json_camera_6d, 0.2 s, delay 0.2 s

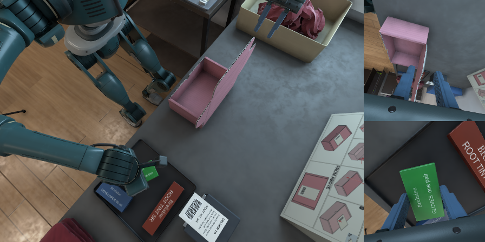R -128 165 569, 2 36 93, 45 83 -33, 54. L 254 -280 577, -38 77 51, 81 54 -21, 34. Base. Camera 652, -3 -36 -93
{"right": {"position": [-0.128, 0.165, 0.569], "rotation": [0.891, -0.430, 0.145, 0.453, 0.830, -0.326], "gripper": 0.054}, "left": {"position": [0.254, -0.280, 0.577], "rotation": [0.436, -0.337, 0.834, 0.815, 0.542, -0.207], "gripper": 0.034}, "base": [0.000, 0.000, 0.000]}

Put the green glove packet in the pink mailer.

{"right": {"position": [-0.116, 0.110, 0.521], "rotation": [0.851, -0.497, 0.169, 0.524, 0.791, -0.316], "gripper": 0.050}, "left": {"position": [0.254, -0.280, 0.577], "rotation": [0.436, -0.337, 0.834, 0.815, 0.542, -0.207], "gripper": 0.034}, "base": [0.000, 0.000, 0.000]}
